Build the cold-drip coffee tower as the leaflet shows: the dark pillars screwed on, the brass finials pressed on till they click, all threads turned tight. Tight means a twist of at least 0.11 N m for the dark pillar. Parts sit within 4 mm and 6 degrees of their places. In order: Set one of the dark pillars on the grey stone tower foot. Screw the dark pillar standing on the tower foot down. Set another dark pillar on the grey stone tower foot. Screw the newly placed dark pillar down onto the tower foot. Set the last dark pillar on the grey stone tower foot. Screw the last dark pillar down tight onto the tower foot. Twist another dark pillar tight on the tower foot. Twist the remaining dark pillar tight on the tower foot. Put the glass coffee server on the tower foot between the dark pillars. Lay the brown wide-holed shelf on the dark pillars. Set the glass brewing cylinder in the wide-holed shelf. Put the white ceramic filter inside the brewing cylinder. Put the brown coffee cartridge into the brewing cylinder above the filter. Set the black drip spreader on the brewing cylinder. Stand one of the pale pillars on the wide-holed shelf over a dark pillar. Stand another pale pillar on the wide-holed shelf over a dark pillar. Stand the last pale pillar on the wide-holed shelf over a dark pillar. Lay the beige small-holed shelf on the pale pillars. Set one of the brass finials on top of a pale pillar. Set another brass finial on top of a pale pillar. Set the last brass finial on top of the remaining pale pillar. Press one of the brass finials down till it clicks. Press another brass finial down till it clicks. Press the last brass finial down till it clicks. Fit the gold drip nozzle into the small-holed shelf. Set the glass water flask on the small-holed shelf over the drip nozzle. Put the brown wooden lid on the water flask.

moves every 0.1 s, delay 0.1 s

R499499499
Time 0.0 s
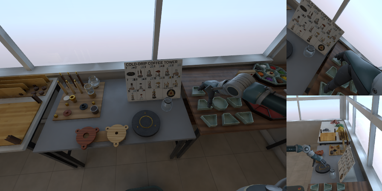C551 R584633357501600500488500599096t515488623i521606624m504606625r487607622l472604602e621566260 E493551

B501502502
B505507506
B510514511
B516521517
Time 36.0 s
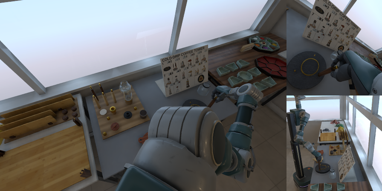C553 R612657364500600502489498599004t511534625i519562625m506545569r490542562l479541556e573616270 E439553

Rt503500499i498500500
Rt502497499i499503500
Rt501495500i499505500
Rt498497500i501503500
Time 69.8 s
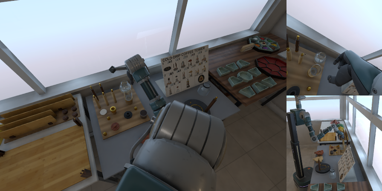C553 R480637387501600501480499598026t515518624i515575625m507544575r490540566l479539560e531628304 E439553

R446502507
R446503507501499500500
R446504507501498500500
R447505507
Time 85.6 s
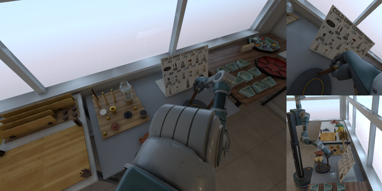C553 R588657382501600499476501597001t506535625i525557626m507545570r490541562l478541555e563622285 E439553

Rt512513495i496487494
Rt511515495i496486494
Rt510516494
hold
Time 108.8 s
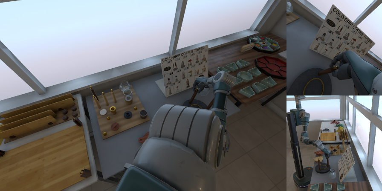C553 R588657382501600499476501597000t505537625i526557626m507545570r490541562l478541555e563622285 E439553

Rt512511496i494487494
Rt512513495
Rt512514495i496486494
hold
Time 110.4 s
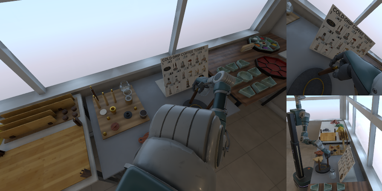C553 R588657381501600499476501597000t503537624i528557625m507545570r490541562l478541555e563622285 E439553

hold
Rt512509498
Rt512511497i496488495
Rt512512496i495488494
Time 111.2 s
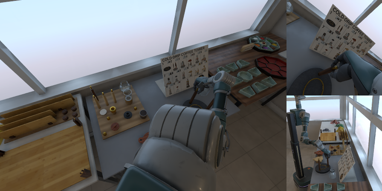C553 R588657382501600499476501597005t511533625i519560626m507545570r490541562l478541555e563622285 E439553

Rt504499500i499500500
Rt502497500i499503500
Rt501495500i499505500
Rt498496499i501503499
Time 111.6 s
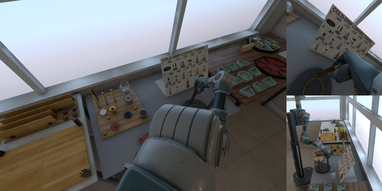C553 R588657381501600499476501597008t516530625i515562626m507545570r490541562l478541555e563622285 E439553

Rt492499500i507501500
Rt487503500i512497500
Rt487507500i513494500
Rt493508500i507492500
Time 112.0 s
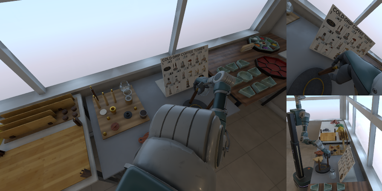C553 R588657381501600499476502597012t509528625i522565626m507545570r490541562l478541555e563622285 E439553

Rt502511499i499490498
Rt510514498i494486496
Rt512514497i493485494
Rt512508499i494489496
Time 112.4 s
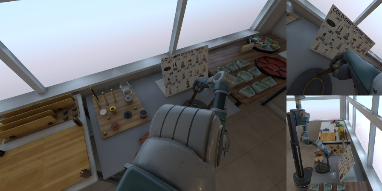C553 R588657381501600499476501597000t504538624i528557625m507545570r490541562l478541555e563622285 E439553

hold
Rt512509498i494488495
Rt512510496
Rt512512495i495487494
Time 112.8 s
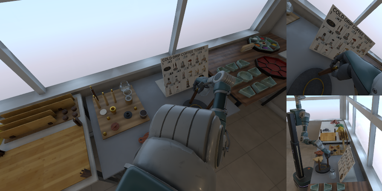C553 R588657382501600499476501597001t506535625i525558626m507545570r490541562l478541555e563622285 E439553

Rt512513495i495486494
hold
Rt510516495
Ri500485495
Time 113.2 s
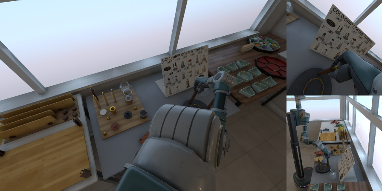C553 R588657381501600499476501597006t513532625i518560626m507545570r490541562l478541555e563622285 E439553

Rt502498500i498502500
Rt501495500i498505500
Rt500495499
Rt495497499i505502499
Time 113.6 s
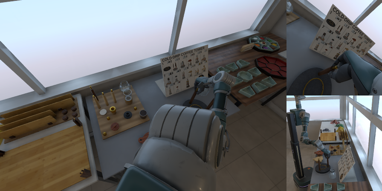C553 R588657381501600499476501597010t516529625i515564626m507545570r490541562l478541555e563622285 E439553

Rt489501500i510498500
Rt486506500i513495500
Rt490508500i510493500
Rt498510500i502491499
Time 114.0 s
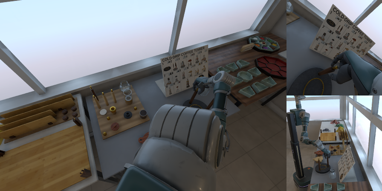C553 R588657381501600499476502597010t506529625i525563626m507545570r490541562l478541555e563622285 E439553

Rt507512499i496488497
Rt511514498i492485495
Rt513508499i494488496
hold
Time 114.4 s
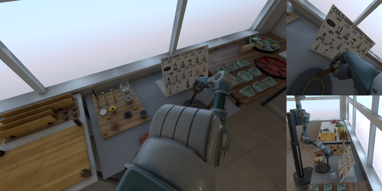C553 R588657382501600499476501597000t504538624i526557626m507545570r490541562l478541555e563622285 E439553

Rt512509498i495488495
Rt512510496
Rt512512496i494487494
Rt512513495i495486494
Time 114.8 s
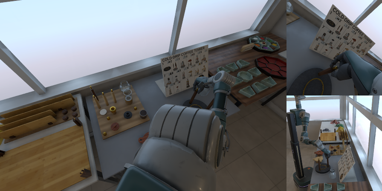C553 R588657382501600499476501597002t507535625i524559626m507545570r490541562l478541555e563622285 E439553

Ri496486494
Rt510516494i498485494
hold
Rt502499500i498501500
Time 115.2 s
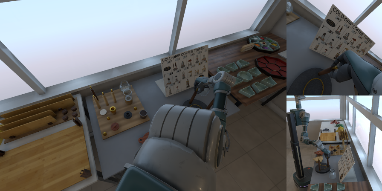C553 R588657381501600499476501597006t514532625i517561626m507545570r490541562l478541555e563622285 E439553

Rt501496500i498504500
Rt501495500i499504500
Rt497496499i502503499
Rt491500500i508500500
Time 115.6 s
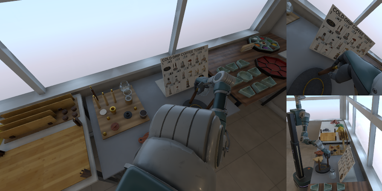C553 R588657381501600499476501597011t516529625i515564626m507545570r490541562l478541555e563622285 E439553

R499500500t486504500i512496500
Rt487507500i512494500
Rt494508500i505492499
Rt504511499i498489498
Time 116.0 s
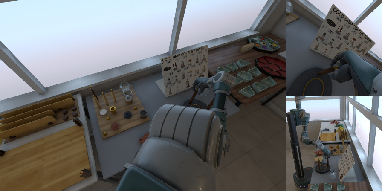C553 R588657381501600499476502597008t503530625i527562626m507545570r490541562l478541555e563622285 E439553

Rt511514498i494485496
Rt514510499i494488496
hold
Rt512508498i494489495
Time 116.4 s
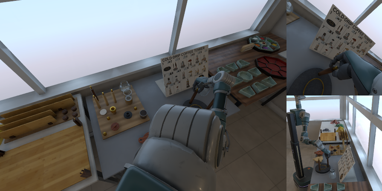C553 R588657382501600499476501597000t505537625i527556626m507545570r490541562l478541555e563622285 E439553

Rt511510497i494488495
Rt512511496i494487494
Rt512512495
Rt512514495i496486494
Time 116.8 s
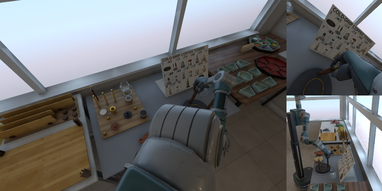C553 R588657382501600499476501597003t508534625i523559626m507545570r490541562l478541555e563622285 E439553

Ri497485494
hold
Rt503500500i497500500
Rt502497500i498503500
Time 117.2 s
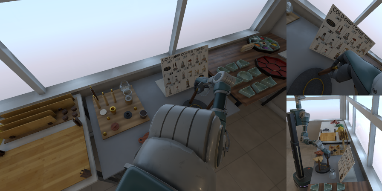C553 R588657381501600499476501597006t515532625i516561626m507545570r490541562l478541555e563622285 E439553

Rt502495500i499505500
Rt500496499i501503499
Rt494498499i506501499
Rt488503500i511497500
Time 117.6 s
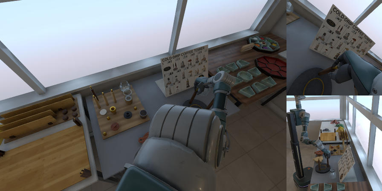C553 R588657381501600499476502597013t516527625i516565625m507545570r490541562l478541555e563622285 E439553

Rt486506500i513494500
Rt490508500i508493500
Rt500510499i501491498
Rt508513499i494487497
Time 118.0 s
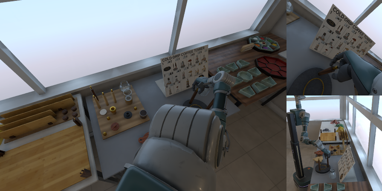C553 R588657381501600499476502597006t502532625i529560625m507545570r490541562l478541555e563622285 E439553

Rt512514497i493485495
Rt512508499i494488496
Ri495489496
Rt512509498i494489495
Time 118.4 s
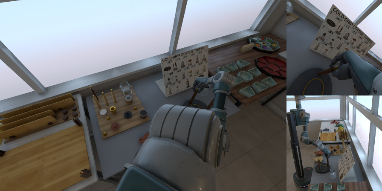C553 R588657382501600499476501597000t504537624i527556626m507545570r490541562l478541555e563622285 E439553

Rt512510497
Rt512511496i494487494
Rt512513495
Rt512514495i496486494
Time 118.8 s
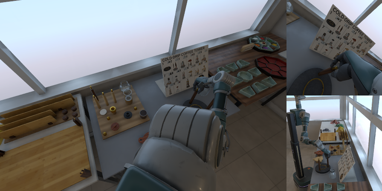C553 R588657382501600499476501597003t508534625i522559626m507545570r490541562l478541555e563622285 E439553

hold
hold
Rt503498500i499501500
Rt502495500i499504500
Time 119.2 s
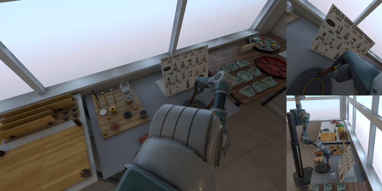C553 R588657381501600499476501597006t515532625i516561625m507545570r490541562l478541555e563622285 E439553

Rt501495500i499504500
Rt496497500i503503500
Rt489501500i509499500
Rt486505500i513496500
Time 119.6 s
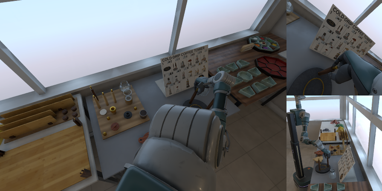C553 R588657381501600499476501597012t515527625i515565626m507545570r490541562l478541555e563622285 E439553

Rt488507500i512494500
Rt496509499i504492499
Rt506512498i497488497
Rt512515497i493485495
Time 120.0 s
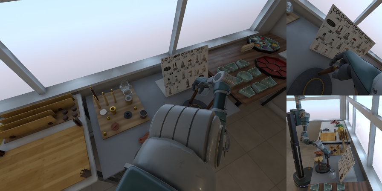C553 R588657381501600499476502597004t501533625i529559626m507545570r490541562l478541555e563622285 E439553

Rt513508499i494488496
Ri494489496
Rt512508498
Rt512510497i494488495
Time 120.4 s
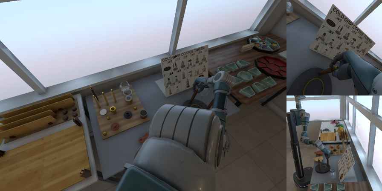C553 R588657382501600499476501597000t506537625i526557626m507545570r490541562l478541555e563622285 E439553

Rt512511496i494487494
Rt512512496
Rt510513495i496486494
Rt510514495
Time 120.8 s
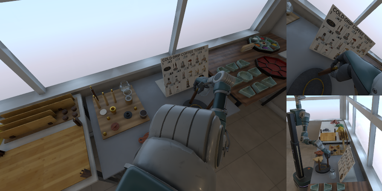C553 R588657382501600499476501597004t511534625i520560626m507545570r490541562l478541555e563622285 E439553

hold
Rt503499500i498501500
Rt502496500i499503500
Rt501495500i499505500
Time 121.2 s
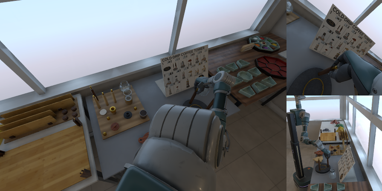C553 R588657381501600499476501597006t516532625i516561626m507545570r490541562l478541555e563622285 E439553

Rt498496499i501503499
Rt492499500i507501500
Rt487503500i512497500
Rt486507500i512494500
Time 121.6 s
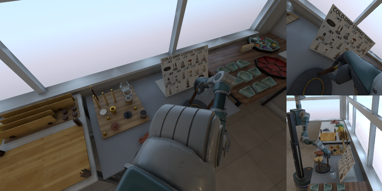C553 R588657381501600499476502597013t512527625i519565625m507545570r490541562l478541555e563622285 E439553

Rt492508500i507492500
Rt502511499i499490498
Rt510514498i494486496
Rt512514497i493485494
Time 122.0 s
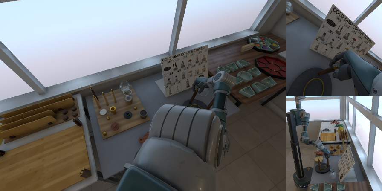C553 R588657382501600499476501597001t502535625i529558626m507545570r490541562l478541555e563622285 E439553

Rt512508499i494489496
hold
Rt512509498i494488495
Rt512510496
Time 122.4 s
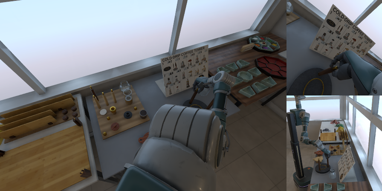C553 R588657382501600499476501597000t506536625i525558626m507545570r490541562l478541555e563622285 E439553

Rt512512495i495487494
Rt512513495i496486494
Rt511515495i496485494
hold
